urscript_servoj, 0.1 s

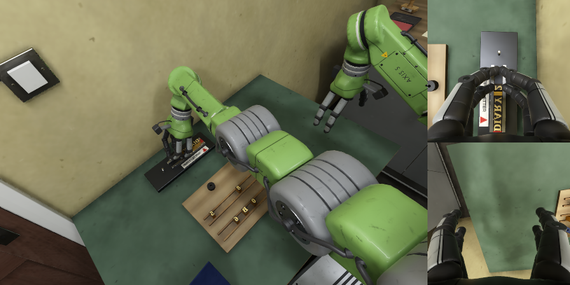R joints -2 -39 93 64 107 162 20, 421 -184 130, 0 0 -100, 0 100 0, 126, tips 18 -74 147, 18 74 147, -18 74 147, -18 -74 147. L joints -5 58 6 20 118 109 -23, 680 262 55, -4 45 -89, 99 10 0, 0, tips 18 6 145, 18 -4 145, -18 -14 146, -18 13 146. Torso joints 738. Base. Camera 170 338 703, 56 -25 -79, -57 -81 -16
servoj([-0.0409, -0.6784, 1.6164, 1.1157, 1.8758, 2.8293, 0.3458]) # right
rq_move(0) # right
set_thumb([0.018, -0.074, 0.147]) # right
set_index([0.018, 0.074, 0.147]) # right
set_middle([-0.018, 0.074, 0.147]) # right
set_ring([-0.018, -0.074, 0.147]) # right
servoj([-0.0806, 1.0139, 0.1092, 0.3560, 2.0641, 1.9051, -0.4073]) # left
rq_move(255) # left
set_thumb([0.018, 0.006, 0.145]) # left
set_index([0.018, -0.004, 0.145]) # left
set_middle([-0.018, -0.014, 0.146]) # left
set_ring([-0.018, 0.013, 0.146]) # left
set_torso([0.738])
set_base([0.000, 0.000, 0.0000])

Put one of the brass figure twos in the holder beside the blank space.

servoj([-0.0839, 1.0495, 0.0567, 0.3477, 2.0812, 1.8716, -0.3762]) # left
set_thumb([0.018, -0.006, 0.139]) # left
set_index([0.018, 0.013, 0.135]) # left
set_middle([-0.018, 0.005, 0.137]) # left
set_ring([-0.018, -0.005, 0.137]) # left
set_base([0.000, 0.000, -0.0004])
